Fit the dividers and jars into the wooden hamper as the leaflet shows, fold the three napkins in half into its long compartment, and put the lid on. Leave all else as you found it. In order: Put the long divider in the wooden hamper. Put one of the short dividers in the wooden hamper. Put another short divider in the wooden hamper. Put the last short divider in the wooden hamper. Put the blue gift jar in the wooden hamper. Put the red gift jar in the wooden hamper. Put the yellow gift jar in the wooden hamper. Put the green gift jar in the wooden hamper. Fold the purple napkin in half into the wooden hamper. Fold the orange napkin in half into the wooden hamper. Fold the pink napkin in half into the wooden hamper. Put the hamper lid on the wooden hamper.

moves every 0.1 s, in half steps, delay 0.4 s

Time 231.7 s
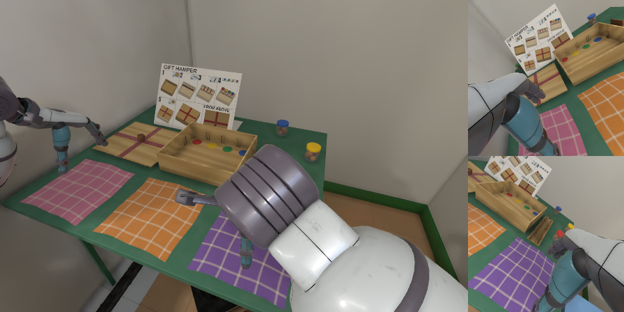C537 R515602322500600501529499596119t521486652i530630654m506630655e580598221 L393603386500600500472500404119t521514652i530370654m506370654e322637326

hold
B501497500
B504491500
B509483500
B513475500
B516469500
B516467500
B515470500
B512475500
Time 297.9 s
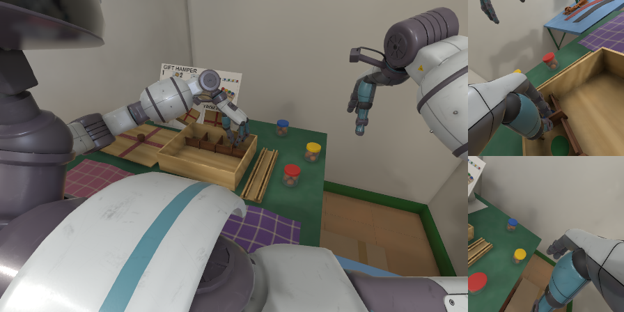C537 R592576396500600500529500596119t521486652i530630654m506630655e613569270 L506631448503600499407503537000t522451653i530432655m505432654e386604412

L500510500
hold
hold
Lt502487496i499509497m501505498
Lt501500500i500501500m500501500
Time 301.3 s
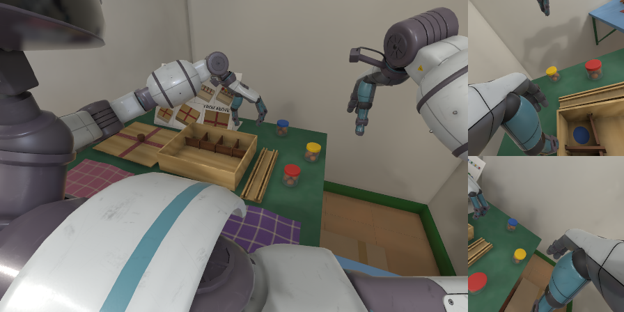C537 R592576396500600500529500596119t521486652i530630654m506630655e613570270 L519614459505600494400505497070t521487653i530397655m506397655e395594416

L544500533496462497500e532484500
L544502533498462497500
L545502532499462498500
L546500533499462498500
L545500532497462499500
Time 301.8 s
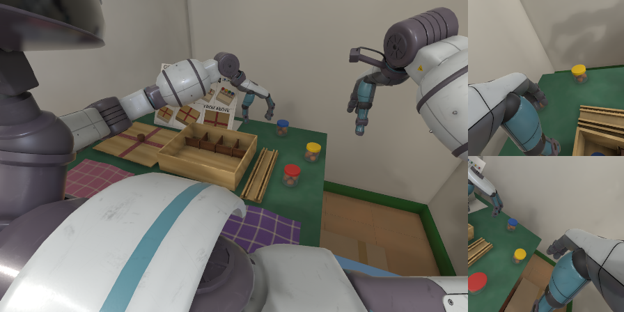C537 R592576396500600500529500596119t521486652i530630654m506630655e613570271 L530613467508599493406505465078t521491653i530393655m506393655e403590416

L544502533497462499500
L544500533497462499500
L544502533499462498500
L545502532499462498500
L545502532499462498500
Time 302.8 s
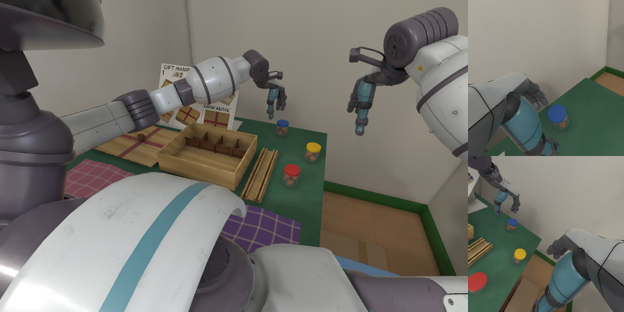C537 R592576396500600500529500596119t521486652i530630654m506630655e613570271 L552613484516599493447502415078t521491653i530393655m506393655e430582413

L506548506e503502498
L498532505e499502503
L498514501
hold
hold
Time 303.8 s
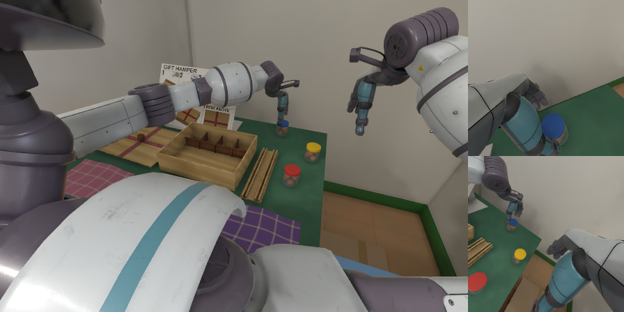C537 R592576396500600500529500596119t521486652i530630654m506630655e613570270 L561623490518598495471501404078t521491653i530393655m506393655e444575408

L498514501t500499500i499500500m500501500e499492503
L497520499i500501500m500502500
L499522498
L499522498
L499516498
L499510498
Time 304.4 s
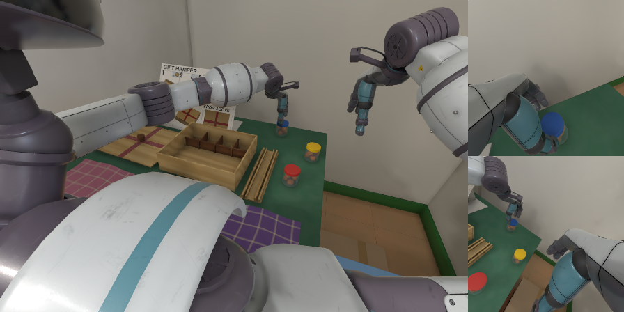C537 R592576396500600500529500596119t521486652i530630654m506630655e613569270 L561625490518598495471501404067t521484653i530397655m506395655e444574408

L499508498
hold
Lt500498500i500502500m500502500
Lt500495500i500505500m500505500
Lt500495500m500505500
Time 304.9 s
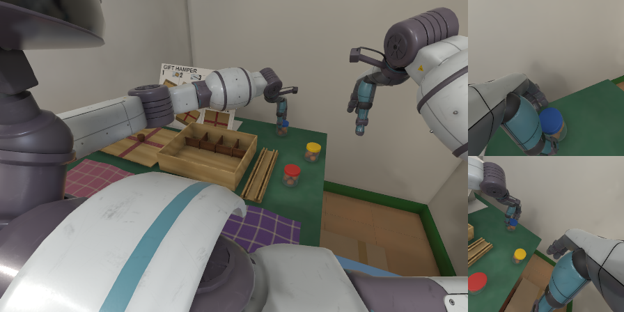C537 R592576396500600500529500596119t521486652i530630654m506630655e613569270 L561629490518598495471501404070t521487653i530397655m506397655e443576408

Lt500495500i500505500m500505500
Lt500496500i500505500m500505500
Lt500496500i500505500m500505500
Lt500497500i500505500m500505500
Lt500496500i500501500m500505500
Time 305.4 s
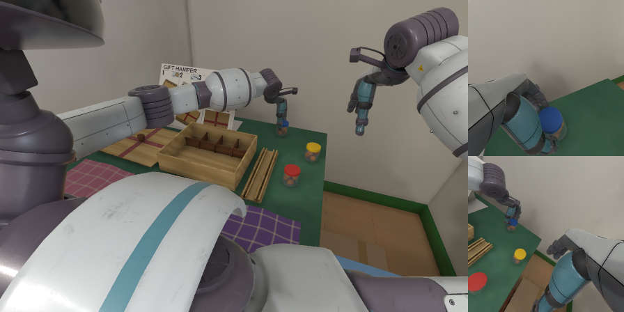C537 R592576396500600500529500596119t521486652i530630654m506630655e613569270 L561630490518598495471501404062t521483653i530401655m506401655e443576408

Li500499500m500505500
Lt500501500m500505500
Lm500505500
Lt500501500i500501500m500501500
Lt500493499i500505499m500501499
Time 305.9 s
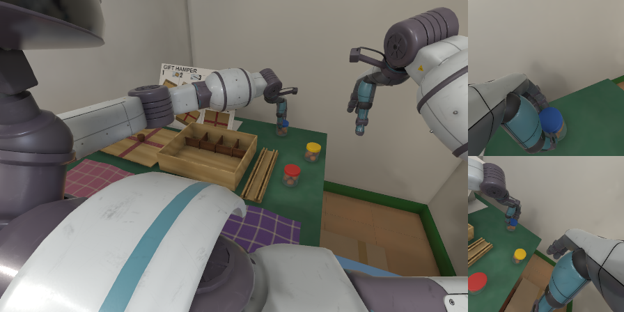C537 R592576396500600500529500596119t521486652i530630654m506630655e613569270 L561630490518598495471501404051t521478653i530406655m506408655e443576408

Lt501486499i500508499m500503499
Lt501483497i500510498m500505498
hold
Lt501484497i499512498m500506498
hold
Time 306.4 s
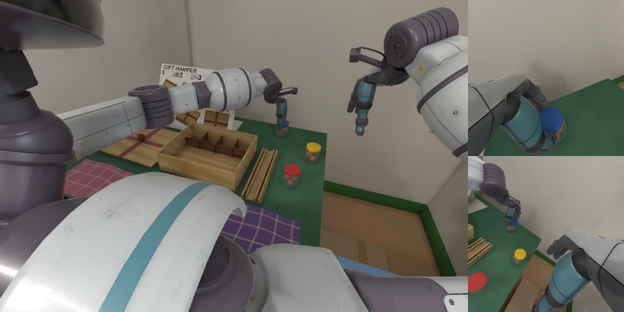C537 R592576396500600500529500596119t521486652i530630654m506630655e613569270 L560630490518598495471501404048t521478653i530406655m506413655e443576408

hold
L500494500
L500486500
L500472500
L500460500
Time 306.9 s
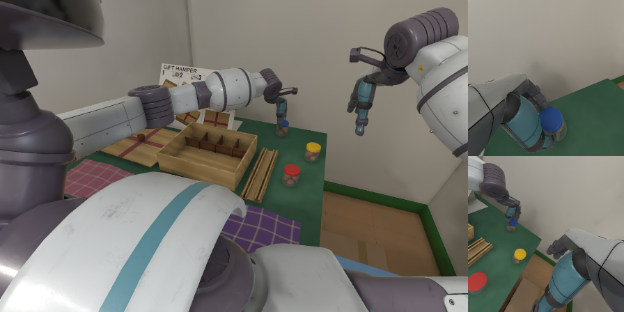C537 R592576396500600500529500596119t521486652i530630654m506630655e613569270 L561630490518598495471501404044t521475653i530407654m506414654e443576408

L500442500e501452506
L500430500e499438507
L496416497501498502500
L490420490498496501500
L472430475498486501500
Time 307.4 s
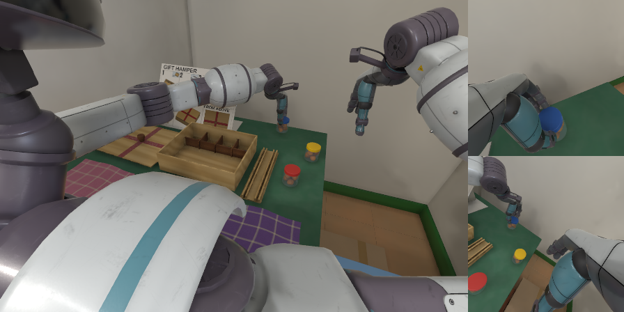C537 R592576396500600500529500596119t521486652i530630654m506630655e613569270 L561624490518598495471501404044t521475653i530407654m506414654e443574409

L452452460498478501500
L438476448500472500500e424478532
L433492442500470500500e426484528
L433502439499468503500e433488519
L435502438497468504500e446492514
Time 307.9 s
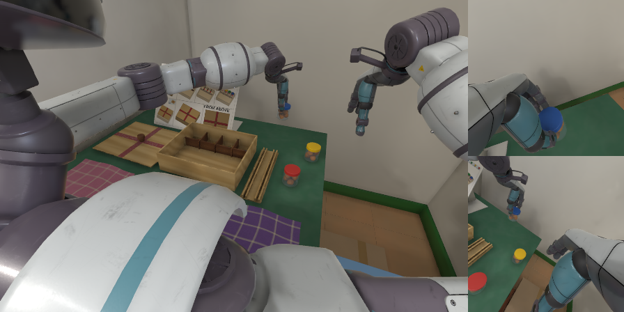C537 R592576396499600500529500596119t521486652i530630654m506630655e613569270 L557606486518598496477501403044t521475653i530407654m506414654e439562411

L435504438497468502500e454494512
L433504439497468502500e458496510
L432502440497468504500e461498508
L433502439497468504500e464496506
L435502438497468504500e471498505
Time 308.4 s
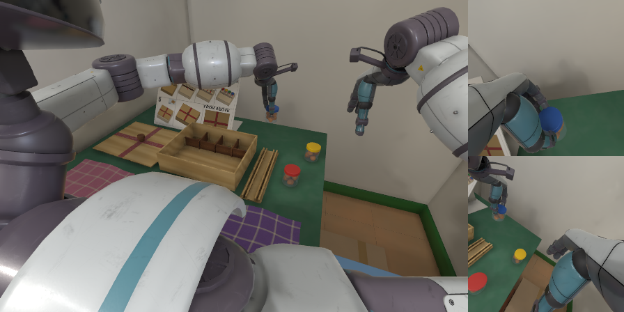C537 R592576396499600500529500596119t521486652i530630654m506630655e613569270 L543604473519598502501502400044t521475653i530407654m506414654e420558417

L434500441499468503500e472498504
L435502438499468503500e477504504
L437506441497468504500e480484502
L449522451497474504500e484464500
L462538466497480504500e492454498
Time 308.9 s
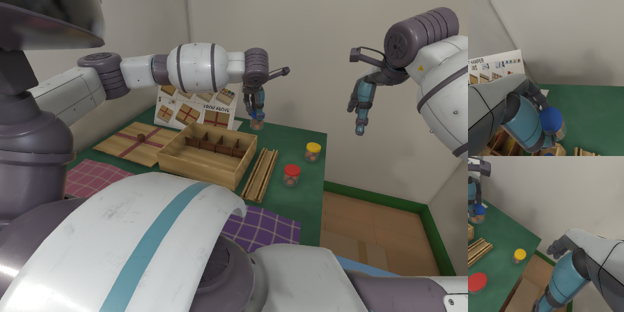C537 R592576396499600500529500596119t521486652i530630654m506630655e613570270 L525604456518598507531501405044t521475653i530407654m506414654e409558419

L478552481e497482499
L492554493497496502500e498508501
L498550501
L501538502
L500524500
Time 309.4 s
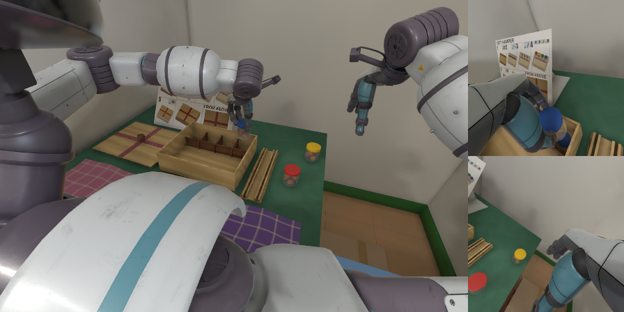C537 R592576396500600500529500596119t521486652i530630654m506630655e613569270 L512609444516598511551501414044t521475653i530407654m506414654e404553419

L499514498
hold
hold
L500500500
hold
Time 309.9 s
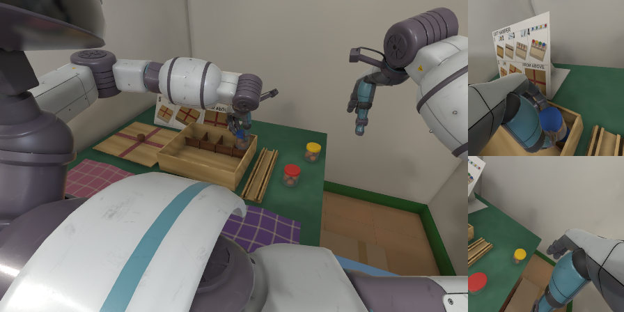C537 R592576396500600500529500596119t521486652i530630654m506630655e613570270 L512619444515598510551500414044t521475653i530407654m506414654e404556420

hold
L502502499
L505504497
L505508497
L505510497
L502514499t500484497m500504499
L502518499
L500520500
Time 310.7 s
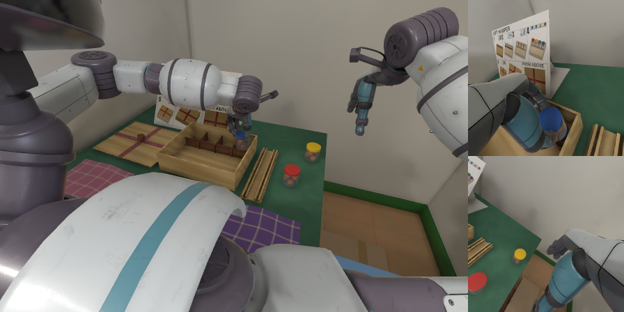C537 R592576396500600500529500596119t521486652i530630654m506630655e613570270 L512620444515598510551500414044t521475653i530407654m506414654e404557420

L500520500e500504500
L500518500
L500516500
L500514500
L500512500
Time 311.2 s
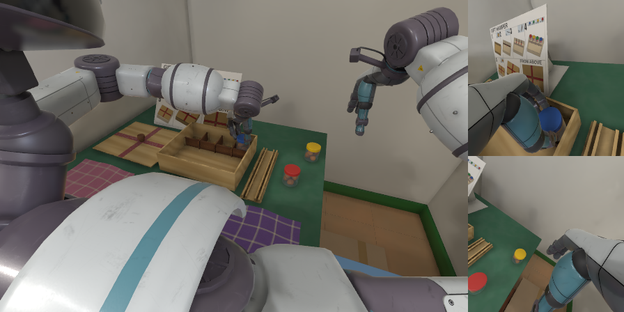C537 R592576396500600500529500596119t521486652i530630654m506630655e613570270 L513624443515598509551500414044t520475653i530407654m505414654e405560420

L500510500
L500508500
hold
hold
hold
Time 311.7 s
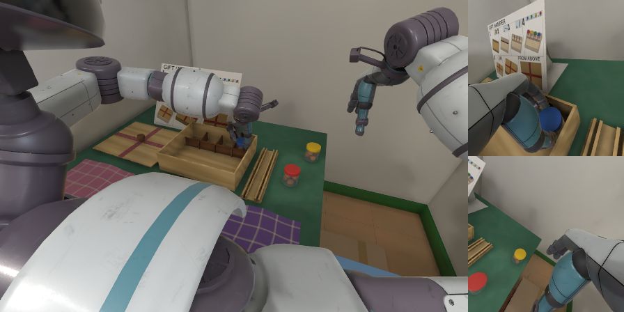C537 R592576396500600500529500596119t521486652i530630654m506630655e613570270 L513628444515598510551500414044t520475653i530407654m505414654e405561420

L500502500t501492499i500506500m500502500
L498500501t501500500i500500501m500501500
Lt500501500i500499500m500499500
hold
L501498502t499500500i500499500m500499500
L500490500t500501500i500499500m500498500
L500482500t500504500i500496500m500496500
L500474500
L500466500t500502500i500499500m500494500e502476499
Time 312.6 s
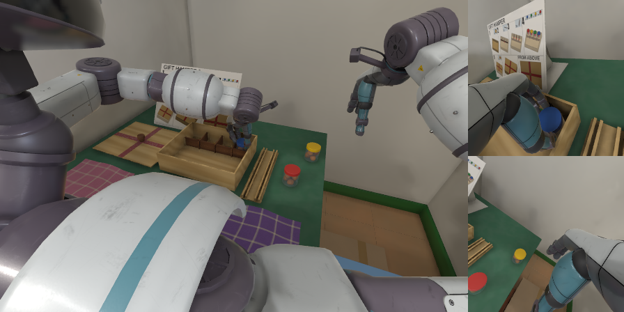C537 R592576396500600500529500596119t521486652i530630654m506630655e613570270 L513628444515598510551500414048t521477653i530405655m505413654e405561420

L500462500t501500500m500495500
L500472500i500502500
L500490500
hold
hold
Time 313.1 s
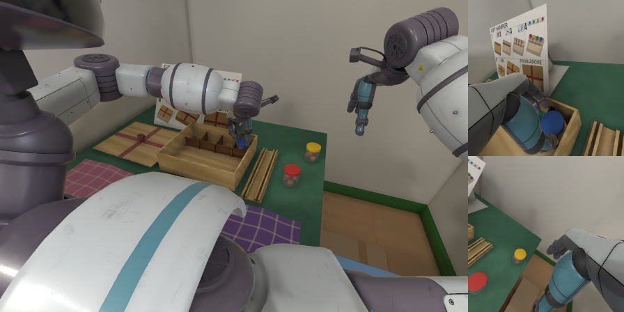C537 R592576396500600500529500596119t521486652i530630654m506630655e613570270 L513624444515598509551500414055t520480653i530402655m505408654e405559420

L500500500
Rt500501501i500499501m500498500 L500498500t500502500i500499500m501498500
R496504500500502500500t500505501i500495501m500495500 L500490500t500505500i500495500m501494500
R489510501501504502500t500508501i500492501m500492500 L498478501t500508500i500492500m500491500
R479522503502510503500t500511501i500491500m500490500 L496458505500504500500t500508500i500492500m500492500
R470530503505514504500t500511501i500495499m500489500 L490444510501510502500e479464500
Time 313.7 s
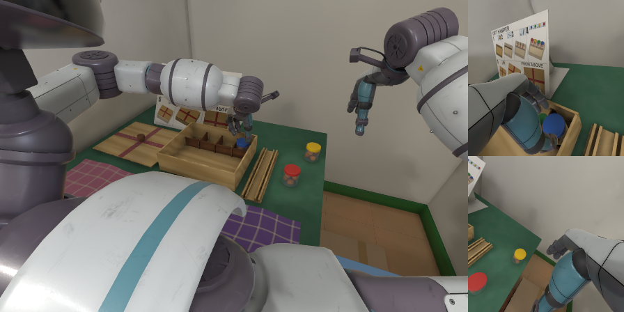C537 R592576396500600500529500596119t521486652i530630654m506630655e613569270 L513620444515598510551500414056t521480653i530404655m505404654e405557420

R459540505505516504500i500497498m500489500 L479444519500522504500e457462501
R455544505506518506500i500496499m500489500 L469456527500530504500e441466501
R452546509504520507500t500502498i500493499m500495500 L465470531498534505500
R452546509504520507500t500505499i500497500m500495500 L466478533498536505500
R454548508504520507500t500503500i500496500 L466482533499536507500
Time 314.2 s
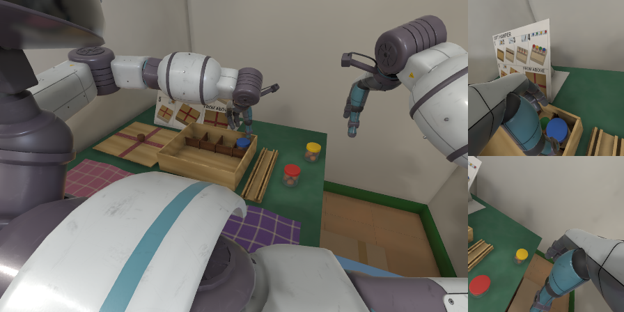C537 R588580397498600502535499594098t521498655i530616656m506618654e613570270 L512613445515598509549501413074t521489653i530395655m506395654e403553419

R455548505505520509500t500504500i500496500 L466480533501536506500
R453546506505520509500i500498500 L465478531500536504500e433486494
R453548506504520507500t500512500i500494500m500496500 L465478531498534505500e439486493
R454550508506520506500t500501500i500499500m499500500e497518520 L463480532498534505500e441490492
R458554507503516505500t500504500i500497500m500499500 L466482533498534505500e443496493
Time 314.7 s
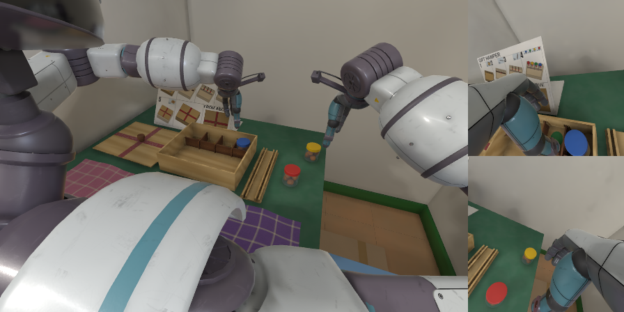C537 R577590398493600506548498587083t521506653i530611655m506608654e613574271 L504605451512599505525502403075t521489653i530394655m506394654e388547419

R464556506503512505500t500497500i500502500m500502500 L466480533498536505500e442496491
R471560505502508503500t500498500 L465478531500536504500e448494490
R477562504 L465480531500536504500
R480562505 L467480530500534504500
R485554506 L472482527497528504500
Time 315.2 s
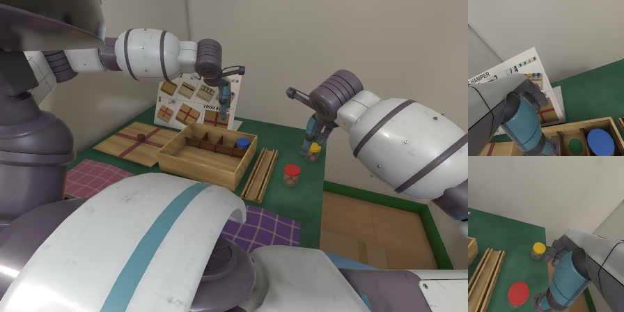C537 R566602400488599512563498577072t521512653i530605655m505605654e612579276 L495600458507600502494503400075t521489653i530394655m506394654e373544417

R489546504 L477486520497522504500
R492530502 L485492513499516503500
R496518500 L491494508501510502500
hold
R500502500
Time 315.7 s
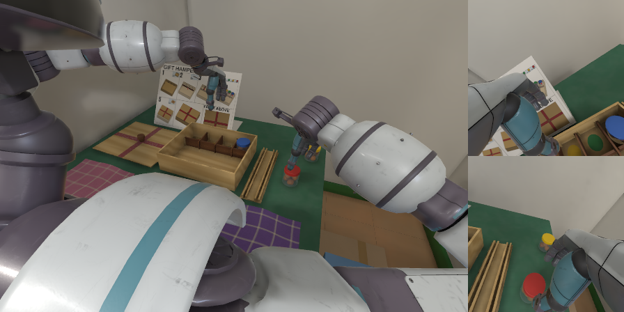C537 R559618402486598513567499575076t521510653i530606655m506606654e611585278 L486595467501600500462501407075t521489653i530394655m506394654e362544415

hold
hold
Le499512503
Re500498500 L500500500500502500500e501540506
Le505566509
L501502502e509574508
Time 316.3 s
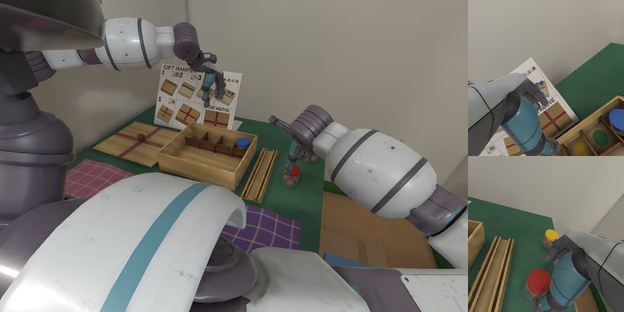C537 R558623402486598514567499575076t521510653i530606655m506606654e611587278 L483593469500600500455500411075t521489653i530394655m506394654e360544414

Le511576508
Le515576506
Le518578504
L502496499e522572502
R500502500 Le525576500
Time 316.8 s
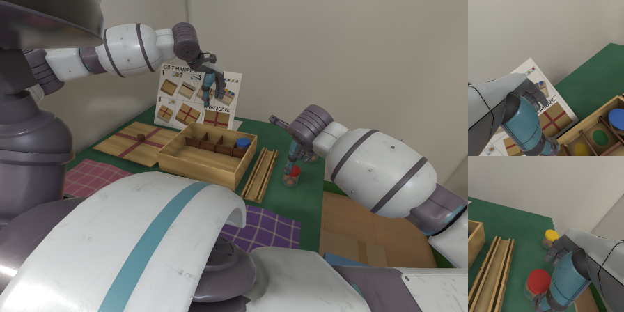C537 R558623402486598514567499575076t521510653i530606655m506606654e610586278 L483593469500600500454500411075t521489653i530394655m506394654e360555416

Le529578498
Le535576496
Le538574494
Le539572492
Le542570490
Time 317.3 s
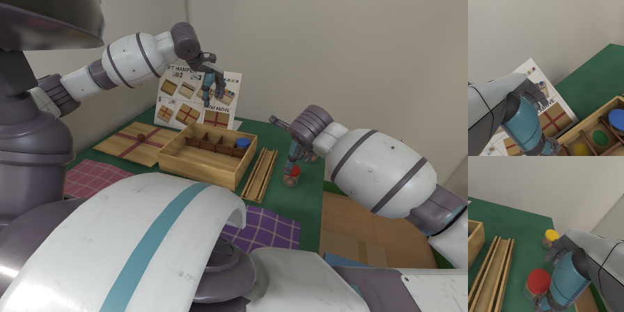C537 R558623402486598514567499575076t521510653i530606655m506606654e611587278 L483593469500600500454500411075t521489653i530394655m506394654e365574416

Le546568488
L503500501e554568486
Le555564483
Le556562482
Le547546485
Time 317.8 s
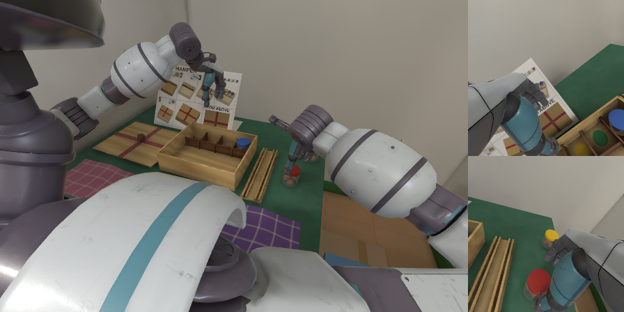C537 R558623402486598513567499575076t521510653i530606655m506606654e611587278 L483593469500600500454500411075t521489653i530394655m506394654e374592415

hold
hold
hold
R500502500t500501500i500499500m500498500 L491500505500500500500
R500506500t500502500m500499500 L482498513
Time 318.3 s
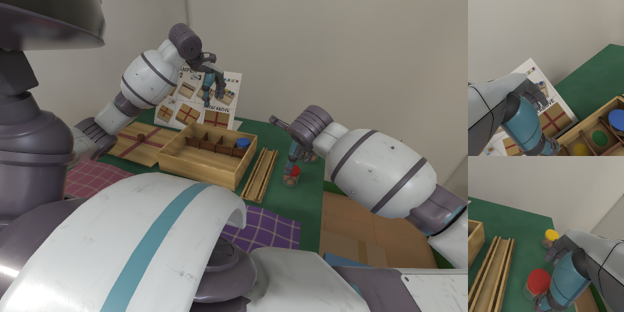C537 R558623402486598513567499575076t521510653i530606655m506606654e611587278 L483593469500600500455500411075t521489653i530394655m506394654e386608411

R500512500t501507500i500495500m500497500 L464496522500498500500
R500516500t500499500i501500500m500499500 L450492533500496500500
R502520499t500499500i500499500 L432490543500496500500
R499522498i500501500 L425490549500496500500
R499522498 L419490552500494500500
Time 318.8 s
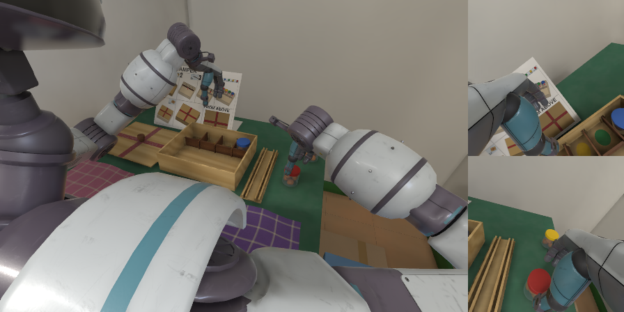C537 R558624402486598514567499575073t521511653i530605655m506605655e610587278 L481593470500600500455500411075t521489653i530394655m506394654e386608411

R500518500 L420490554500494500500
R503512501 L422490553500494500500
R500506500 L421490551
L421490551500496500500
Rt500501500i500499500m500498500 L419488552502494499500e455482498
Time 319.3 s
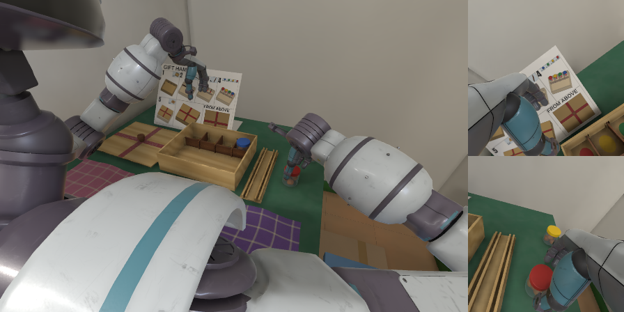C537 R558629402486598513567499575072t521512653i530604655m506604655e610588277 L463591481500600500458500409075t521489653i530394655m506394654e376606411

R500500500t500504500i500495500m500495500 L419490552502494499500
Rm500495500 L419492552500494500500
Rt500504500i500495500m500495500 L419494552500494500500
Rt500504500i500495500m500495500 L420496550
Rt500504500i500495500m500495500 L417500549503496501500
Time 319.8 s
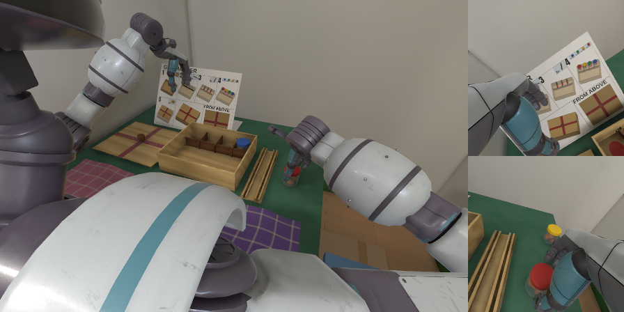C537 R558630402486598514567499575071t521512653i530604655m506603655e610588277 L443588494500600500462500407075t521489653i530394655m506394654e366603410

Rt500504500i500495500m500495500 L417502549503496501500
Rt500504500i500495500m500495500 L417506549501494502500
Rt500504500i500495500m500495500 L417508549
Rt500504500i500501500m500495500 L419512548500496500500
Rt500500499i500501500m500495500 L420514550502496499500
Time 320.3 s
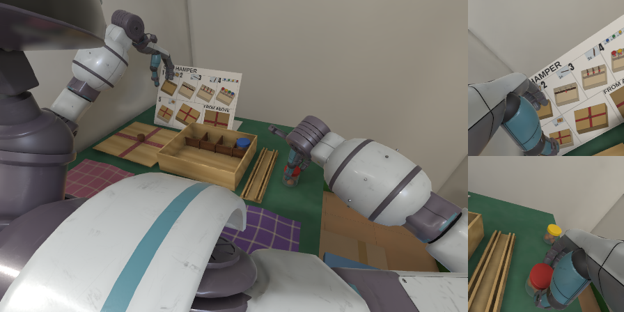C537 R558630402486598514567499575056t522518654i530595655m506594655e610588277 L422587506500600500466500406075t521489653i530394655m506394654e357599409

Rt500499500m500495500 L429518558502496499500
Rt500502500i500498500m500499500 L443526566503496501500e499478507
Rt500510499i500494499m500499499 L472534576
Rt501516498i500491499m500498499 L495540581
Rt501518497i500489498m500495498 L518542584
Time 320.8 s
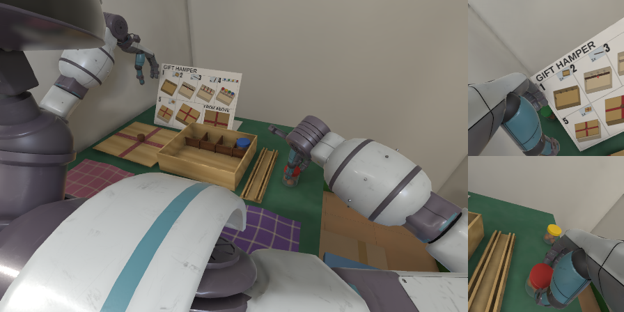C537 R558630402486598514567499575049t522521653i530594655m506587655e610588277 L402590518500600499469500405075t521489653i530394655m506394654e351596408

L526544582504500503500
Rt501517497i499488498m500494498 L531546579
L531550575
L526560563505498502500
Ri500488498m501495499 L523572545
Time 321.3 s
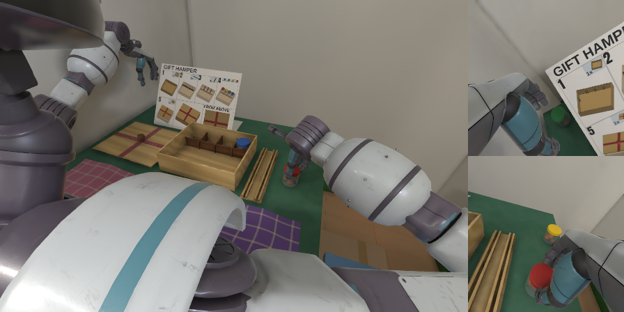C537 R558630402486598513567499575045t521524653i530592655m506586654e610588277 L397599538500600499470499405075t521490653i530394655m506394654e359589412

L514574524
L509564508504500503500
L505546502
L504526500
L502512499
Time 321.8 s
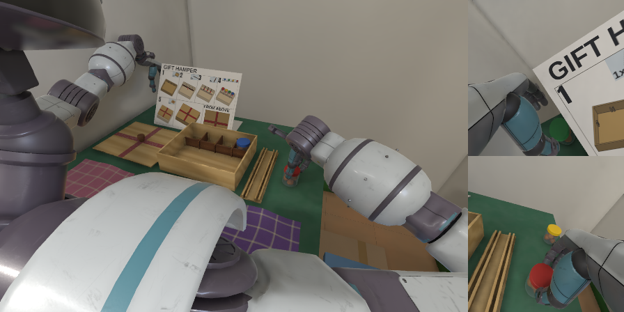C537 R558630402486598513567499575045t521524653i530592655m506586654e610588277 L403614553500600500471500404075t521490653i530394655m506394654e377579418

L502504499
hold
hold
hold
R500494500
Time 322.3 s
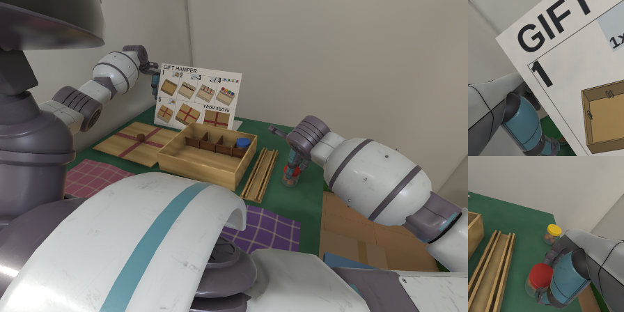C537 R558630402486598513567499575045t521524653i530592655m506586654e610588277 L403623553498600501471501404075t521490653i530394655m506394654e378584417

R500486500
R500472500
R500458500 L500500500
R500438500
R501426502
R496416505t502518497
R487414510500502500500
